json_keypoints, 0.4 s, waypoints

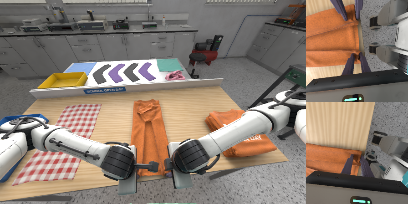R 252 -69 15, 6 12 -99, -99 -9 -8, 29. L 241 74 15, 8 -4 -100, -99 -10 -7, 21. Base. Head 0 46. Camera 150 0 551, 70 0 -72, 0 -100 0
{"right": {"points": [244.6, -83.7, 134.2, 276.4, -66.5, 17.2, 228.0, -71.0, 13.6]}, "left": {"points": [231.3, 79.0, 134.6, 220.2, 72.4, 13.6, 260.9, 76.5, 16.5]}, "base": [0.0, 0.0, 0.000], "head": [-0.001, 0.798]}

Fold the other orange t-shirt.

{"right": {"points": [244.0, -83.4, 130.7, 269.7, -66.7, 13.0, 230.4, -70.3, 10.6]}, "left": {"points": [231.4, 78.9, 132.8, 223.3, 72.7, 12.2, 255.7, 76.0, 14.2]}, "base": [0.0, 0.1, 0.000]}
